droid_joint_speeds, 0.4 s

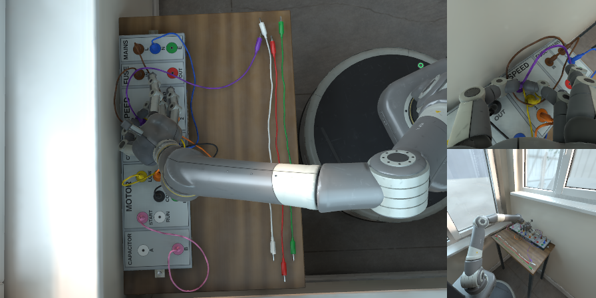R joints -24 43 -52 84 -23 50 133, 712 -286 69, 19 -68 -71, -90 -41 15, 4, tips 0 -15 158, 30 94 177, 0 12 161, -30 95 176. Torso joints 507. Base. Camera 614 12 1373, -4 -11 -99, -90 43 -1

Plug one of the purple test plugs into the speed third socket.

[0.00, 0.02, 0.01, 0.01, 0.01, -0.03, 0.02, 1.00, 0.000, 0.000, 0.000, 0.000, 0.000, 0.000, 0.000, 0.000, 0.000, 0.000, 0.000, 0.000, -0.001, 0.000, 0.000, 0.000]
